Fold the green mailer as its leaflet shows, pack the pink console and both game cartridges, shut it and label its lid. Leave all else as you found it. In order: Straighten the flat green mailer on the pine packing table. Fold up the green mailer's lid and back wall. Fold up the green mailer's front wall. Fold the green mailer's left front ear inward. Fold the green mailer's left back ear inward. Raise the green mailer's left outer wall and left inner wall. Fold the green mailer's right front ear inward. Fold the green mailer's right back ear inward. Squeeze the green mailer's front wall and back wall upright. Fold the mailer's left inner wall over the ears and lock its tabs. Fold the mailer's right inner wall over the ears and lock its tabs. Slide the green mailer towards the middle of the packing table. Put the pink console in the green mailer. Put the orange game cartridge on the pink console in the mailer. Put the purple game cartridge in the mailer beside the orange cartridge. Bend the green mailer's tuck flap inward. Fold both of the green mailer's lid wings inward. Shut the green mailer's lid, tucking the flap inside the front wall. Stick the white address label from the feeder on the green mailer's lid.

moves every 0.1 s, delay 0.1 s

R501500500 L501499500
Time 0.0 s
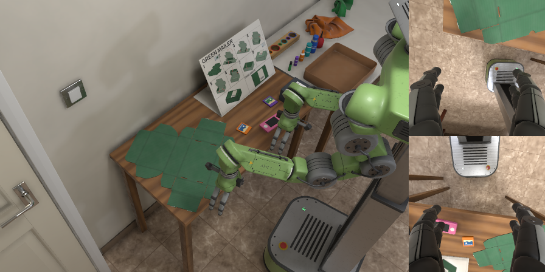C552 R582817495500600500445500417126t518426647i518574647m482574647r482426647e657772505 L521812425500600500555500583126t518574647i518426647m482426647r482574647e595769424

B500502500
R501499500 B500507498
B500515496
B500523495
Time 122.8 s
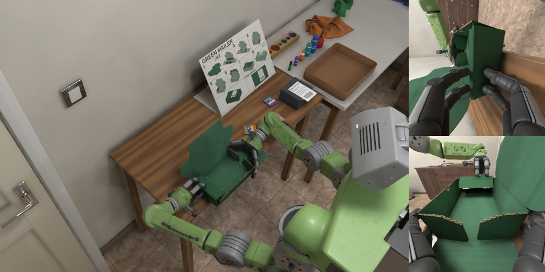C552 R533843480435522427425500566126t518401629i518593634m482591635r482406635e609803462 L495837446560541569473591470024t518520646i518480646m482479647r482519646e526799368

Rt500499500i500504498m500504498r500499499 Lr500493498
R502499501t500502502i500502499
R508500506t500503503 Lr500494498
R515500512501500499500 Lr500494499
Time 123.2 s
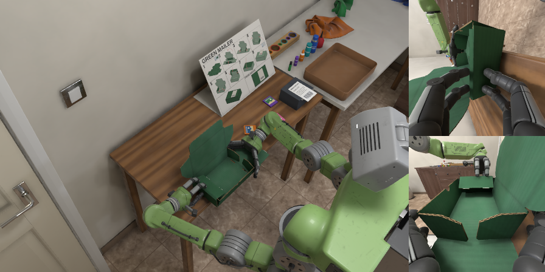C552 R533843481435522427425500566126t518401628i518598631m482598632r482403632e609803462 L495837446560540569473591470024t518520646i518480646m482479647r482518646e526799368

R522499520504500497500 Lr500495499
R524498525507499495500
R516499518505499495500 Li500507499r500496499
hold
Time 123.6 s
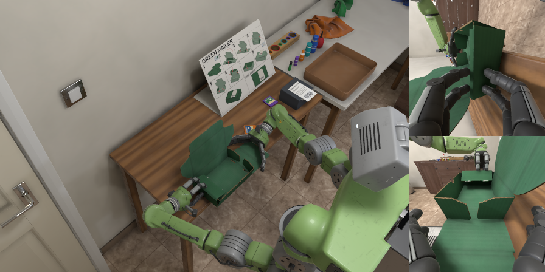C552 R542843490437530428425499566126t518403630i518598631m482598632r482403632e611800467 L495837446560541569473591470023t518520646i518480646m482479647r482518646e526799368

R501500500 Lm500508498
Lr500497499
R502498499501500500500t500504503i500497502m500498501r500503502 Lr500497500
R510490497508498501500t500510508i500491506m500492505r500509506
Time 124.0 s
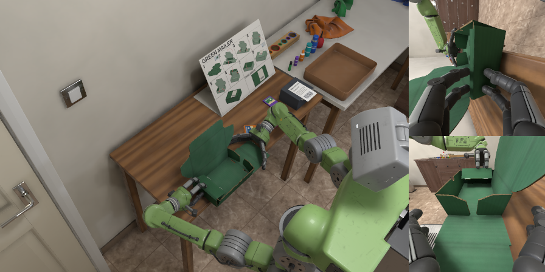C552 R543844490438531428425500566126t518403630i518598631m482598632r482403632e611799468 L495837446560540569473591470023t518520646i518480647m482480647r482518646e525799368

R518482496515496502500t500513510i500488508m500488508r500513508 Lr500498500
R522477496519495502500t500512509i500489507m500488507r500511507
R522478495519494501500t500512508i500491506m500490506r500510507
R516480494518493501500t500511506i500489507m500489507r500511507 Lr500499500
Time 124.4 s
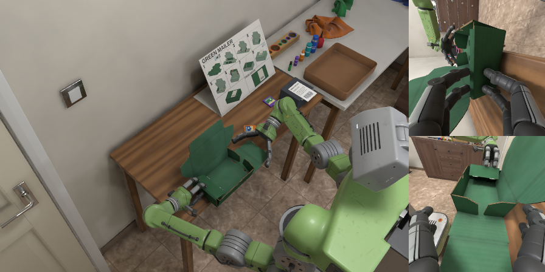C552 R550837489440545434422484560126t518417641i518586639m482586639r482415639e615799461 L495837446560540569473592470023t518520646i518480647m482480647r482518646e525799368

R508482493518492501500t500506503i500489506m500490506r500510506
R498484491517491501500t500501500i500494503m500495503r500506503
R491487490517490501500t500499500i500495503m500496503r500504502 Lm500507498r500499500
R488488489517490501500m500497502 Li500506498
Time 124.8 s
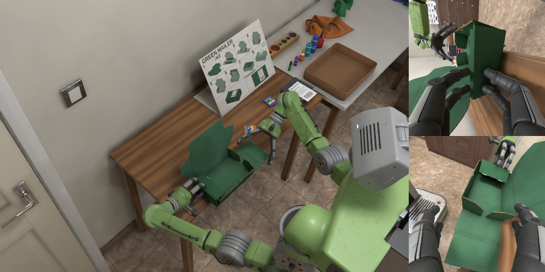C552 R552830486447561441416469545126t518424645i518576645m482577645r482424646e617797453 L495837446560540569473591470023t518520646i518481647m482480647r482519646e525799368

R487488489517491500500t500502501i500498501 Lr500500501
R488488489517491500500t500503501i500495502m500494502r500505502 Li500505498r500500501
R488488489517490501500t500502501i500499500m500499500r500500501 Lr500501500
R488488488517490501500i500501500r500499500
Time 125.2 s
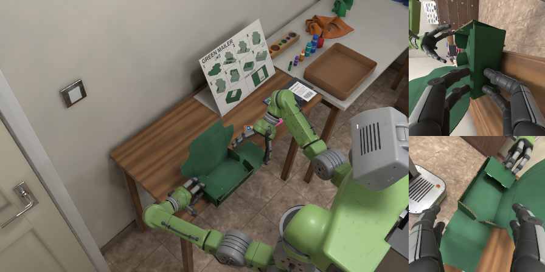C552 R547826482454574452411460523126t518426646i518573647m482573647r482428647e615797449 L495836446560540569473591470023t518520646i518481646m482480647r482519647e525799368

R488488488517491501500e495495489 Lm500506498e500502501
R488488488517491501500 Li500505499
R487489489516490500500
R485495489514488498500
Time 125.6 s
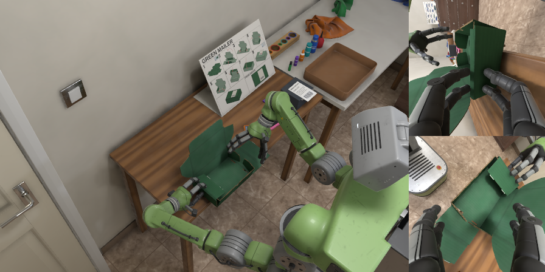C552 R542821478458584466410456500126t518426647i518574647m482574646r482426647e613796444 L495836446560540569473592470023t518520646i518481646m482481646r482519646e525799368

R483500489513486496500 Li500504499
R482502489512485495500 Lr500501500
R482502489511485495500 Lt500500501r500501501
R483502488511485495500
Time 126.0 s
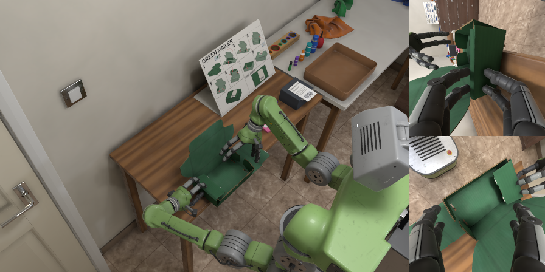C552 R534821473470592475411464473126t518426647i518574647m482574646r482426647e607796443 L495836446560540569473592470023t518520646i518481646m482481646r482520646e525799369

R483503488512485495500 Li500504500
R482503489512486495500 Lt500501500m500505498
R483504489511486495500 Li500503500
R487508493509487495500
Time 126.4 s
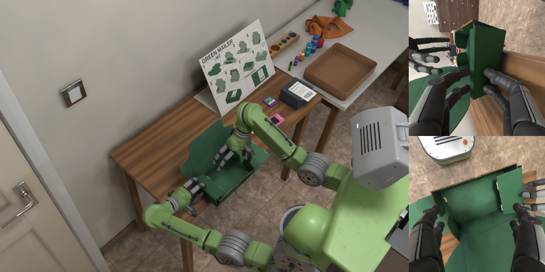C552 R527823469482597486417477450126t518426647i518574647m482574646r482426647e599795441 L495836446560540569473592470023t518520647i518480647m482480646r482520647e525799369

R494507497505492497500 Lm500505499
Lr500500499
hold
R501499500500500500500 L501499500500500500500i500504499
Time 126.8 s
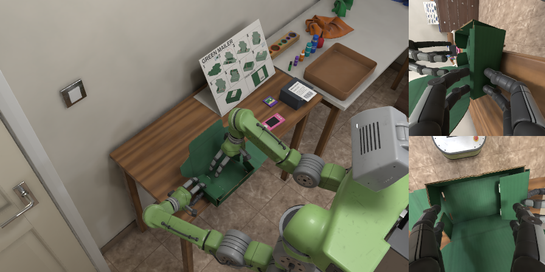C552 R524825468487599491421484440126t518426647i518574647m482574646r482426647e595795440 L495837446561540569473592471024t518521647i518480647m482480646r482520647e525799369

hold
Lt500499500i500503499m500504499
Li500502499
Li500501499m500502500
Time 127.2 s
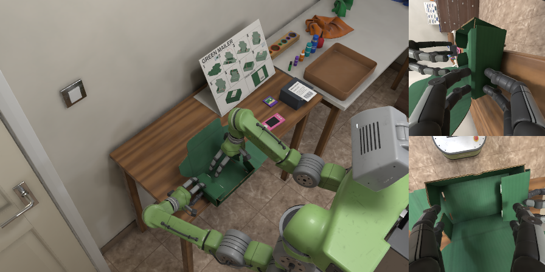C552 R524825468487599491422484440126t518426647i518574647m482574646r482426647e595795440 L495836446561540569473592471023t518521647i518482647m482482646r482520646e525799368

R502499500 L502502500
R504496500499503502500 L503504500499500500500
R504495500498504503500 L503505500498500500500t500499499i500501499m500502499
R499503500501498499500e497497500 Lm500502499
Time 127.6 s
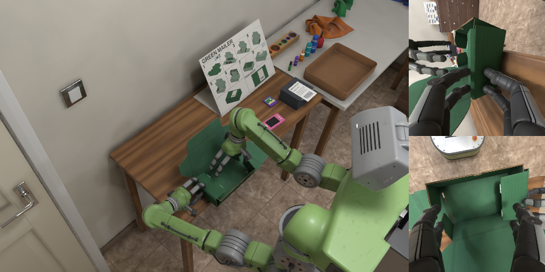C552 R525824468485598491420482442126t518426647i518574647m482574646r482426647e596795440 L495836446561540569473592471024t518520647i518480646m482481647r482520646e525799368

R493515500505490494500e487496499 L503504500
R490524500507485491500e483497498
R491527500507485491500e483500497 Li500502500
R494526499505491494500e491504497
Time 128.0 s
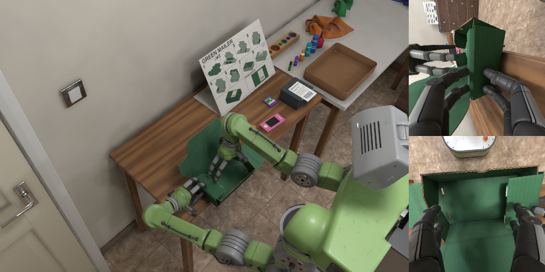C552 R522831468495600496429493430126t518426647i518574647m482574646r482426647e592794440 L495837446561541569473591470024t518520646i518479646m482479646r482520646e525799369

R496526497e499509497
R495525492500500501500e499512497 Li500504499e500501501
R491523488499500501500i500499500 Lt500500501m500506499
R489515487 Li500505500
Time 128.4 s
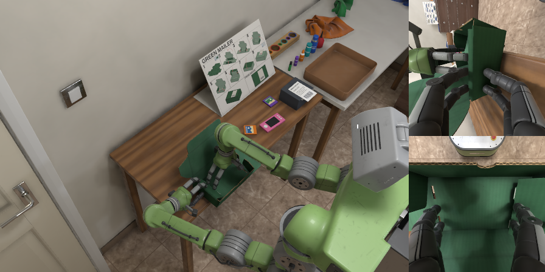C552 R520842466498600498432497426126t518426647i518575647m482574646r482426647e590797439 L496837446561541568473591470025t518519646i518478647m482478647r482520646e525799369

R490510487 Lt500501501m500507499r500500501
R492511488m500504499 Li500505499
R493512489i500509497m500509497 Lm500505498r500498501
R494512490i500513496m500514496 Lm500505498
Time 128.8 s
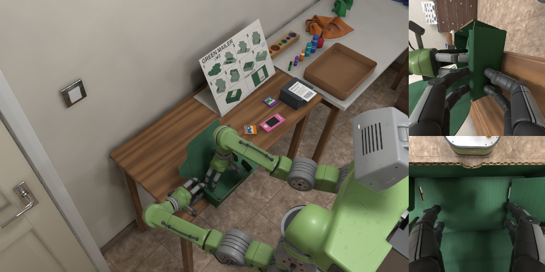C552 R516842463495600496433493426121t518426647i518563650m482563650r482426647e589798438 L495836446560542568472591469024t518521647i518480647m482480647r482522646e525799369

Ri500517495m500518495 Lr500497501
Ri500520493m500521493 Lt500499500
Ri500522492m500523492 Lr500496501
Ri500523491m500525490 Lt501498500
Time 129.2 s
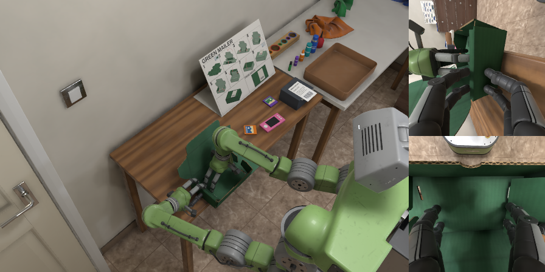C552 R515842462494600496433493426121t518426647i518563650m482562651r482426647e588798438 L494836445560542568471591469024t518521647i518480647m482481647r482522647e525798368

Ri500525490m500527489 Lr500495501
R497511493i500526489m500528488 Lr500495500
R498505495i500528487m500529486 Lm500504499r500494500
R499499495i500528486m500530485 Lt500497499
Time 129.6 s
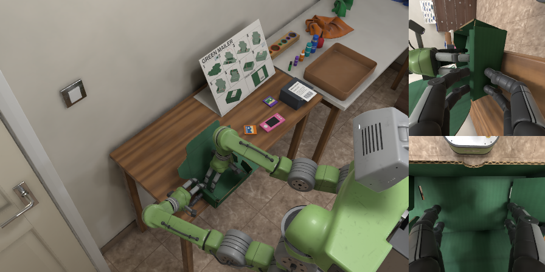C552 R516843463494600496433493426124t518426647i518566650m482566650r482426647e589798438 L494836445559543568471590469024t519521647i518480647m482481647r482522647e525798368

R497497493i500527486m500530484
R494496490i500526487m500529485 Li500503498r500494499
R492497489i500525487m500529484 Lm500505498
R492499489m500530483 Lt500497500
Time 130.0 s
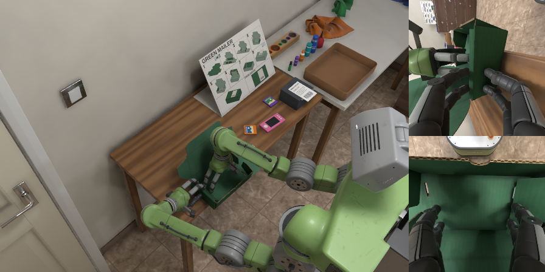C552 R516842463498600498432497426126t518426647i518572648m482569649r482426647e588797437 L494837445560543568471590468025t519521646i518480646m482479647r482521647e525798368

Ri500525485
R493500490i500526484m500531480
Ri500526483m500532479 Lt500496500r500493499
Ri500527482m500533478 Li500503500
Ri500527481m500530479
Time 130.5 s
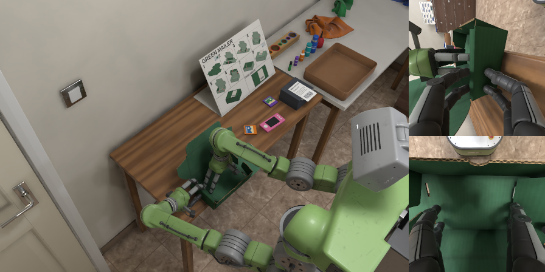C552 R516842462499600499432498426126t518426647i518571650m482569651r482426647e587796437 L494837444560543567470590468025t518521646i518480646m482480646r482521647e524798368

Ri500525482m500528481 Lt500495501
R496500493t500497499i500524482m500528480r500498499 Lr500492499
R505496502t500492495i500529479m500533478r500492495
R513488510t500487491i500534476m500537474r500487491
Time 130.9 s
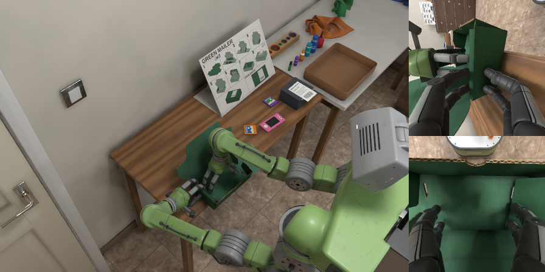C552 R515842462499600498432498427126t518425646i518571645m482569646r482425647e587796437 L493837444560543567471590468024t519520647i518480647m482479646r482521647e524798368

R513471508t500484488i500533473m500537471r500483488 Lr500493498
R510456503499501501500t500482486i500528479m500535469r500480487 Lt500497499m500507499
R512461501497507504500t500486489i500512491m500523478r500483489
R516475503494513506500i500494506m500496503 Lt500499499i500506499
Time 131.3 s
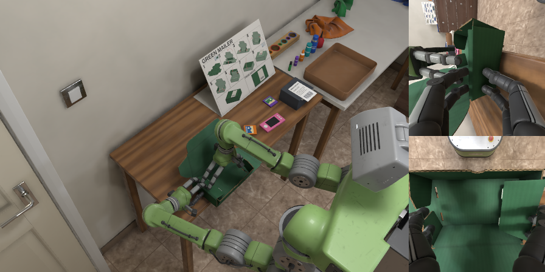C552 R520831465497600497432496427126t518407634i518610622m482611621r482408635e590791438 L495837446560542568472591469023t519518647i518478647m482478647r482517646e525799369

R520484504492515507500i500493506m500491509 Lt500500499i500506498m500508498r500497499
R520486505491516508500t500499499i500497502m500491509 Lt500501499i500507498r500498499
R520488506491516508500m500496503 Lt500502500r500499500
R519491507490515507500 Li500507498m500508498r500499500
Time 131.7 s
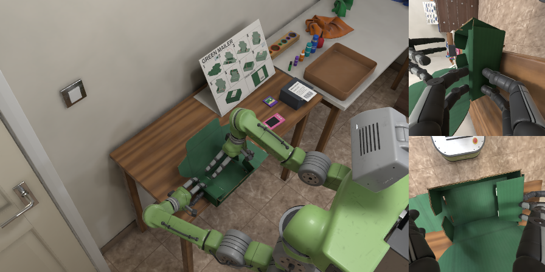C552 R526823466485598489420481443126t518399627i518600632m482602630r482398629e599789438 L495837446560541568473591470022t519517646i518478647m482479647r482517646e525799369

R518495508489514505500i500504496e517503503 Lt500502501i500507498r500500501e500500501
R518498510488514504500 Lm500509497r500501500
R518500510487514504500 Lt500501500
R518500510487514505500 Li500508497r500502500
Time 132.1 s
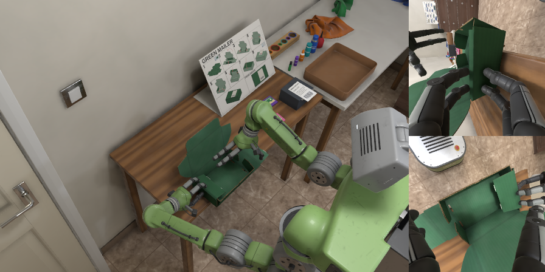C552 R534820469473594479412467466126t518399627i518598633m482598633r482398629e608790439 L495837446560541569473591470024t519519647i518479647m482479647r482517646e525799369

R519500510488514505500
R518500509488515504500 Lr500502501
R517502509487514503500 Li500507498
R516503510486513503500
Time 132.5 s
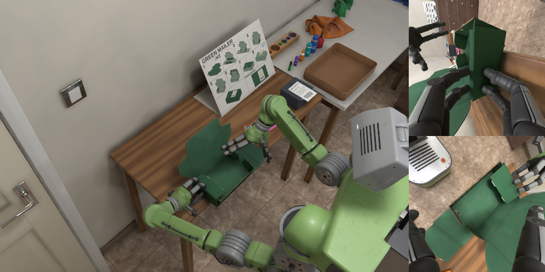C552 R541820473461586469410456493126t518399627i518598633m482598633r482398629e615790439 L495836446560541569473591470024t519520647i518480646m482480646r482518646e525799369

R514506510485511501500 Lr500502502
R513509510484510499500 Lr500503502
R512511510483509499500
R512511510483509499500
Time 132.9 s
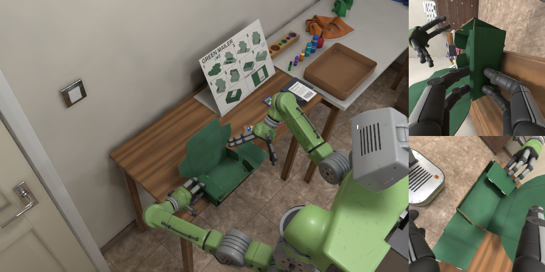C552 R547822477453578458412456518126t518399627i518598633m482598633r482398629e618789441 L495836446560541569473591470024t519520647i518480646m482480646r482519646e525799369

R512511511483509499500
R512512510483509499500
R512512510483509498500 Lm500507498r500503501
R511511510484509498500
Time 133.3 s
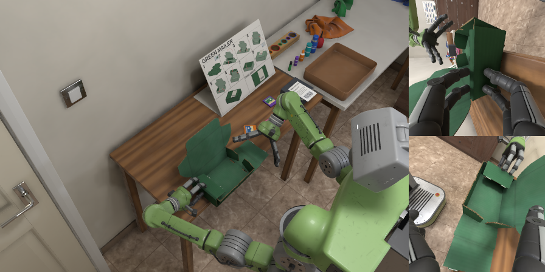C552 R551827481447566446415465540126t518399627i518598633m482598633r482398629e619788446 L495836446560541569472591470024t519520647i518480646m482480646r482519647e525799369

R509512510484509499500
R506515510483509499500
R498520510482508499500
R489524510482507499500
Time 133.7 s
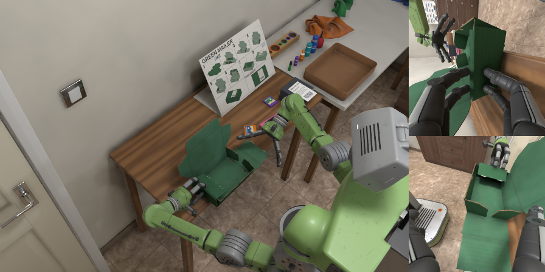C552 R555832486441552438421480558126t518399627i518598633m482598633r482398629e619788453 L495836446560541569473591470024t519520647i518480646m482480646r482521647e525799369

R485526511482506499500 Lm500507499r500501500
R486525510484506499500 Lr500499500
R491515506491505499500
R497505501497502500500
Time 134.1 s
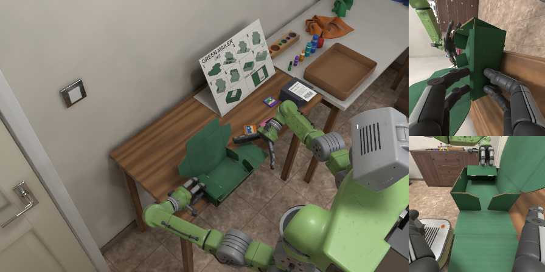C552 R550842490436536432427498568126t518399627i518598633m482598633r482398629e615792465 L495837446560541569473591470024t519520647i518480646m482480647r482522647e525799369

R500500499
Lr500498499
Li500507499
hold
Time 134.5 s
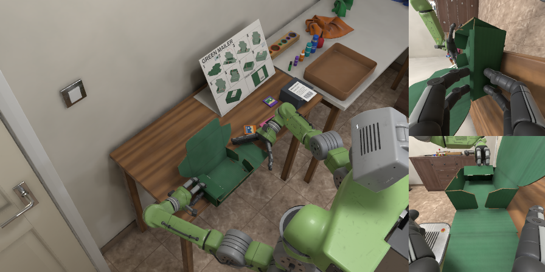C552 R549843491435534432428500569126t518399627i518598633m482598633r482398629e614792467 L495836446560541569473591470023t519520647i518480646m482480647r482522647e525799369

Lr500498499
hold
R497500498 Lr500498499
R483502488e495513490 Li500506498r500498500e500500501
R468504477 Lt500501500m500506498
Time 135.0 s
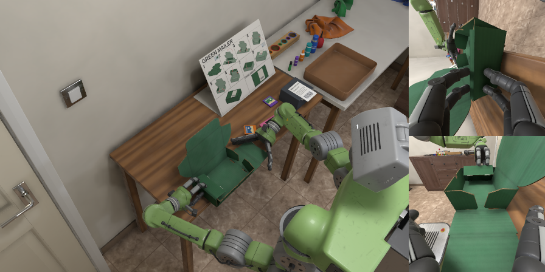C552 R547844490435534432428500569126t518399627i518598633m482598633r482398629e614793466 L495836446560541569473591470023t519520647i518480647m482480647r482520646e525799369

R467502471495499504500
R474497476491500509500
R486497486493500507500 Lt500499500
Ri500505495 Lt500499500
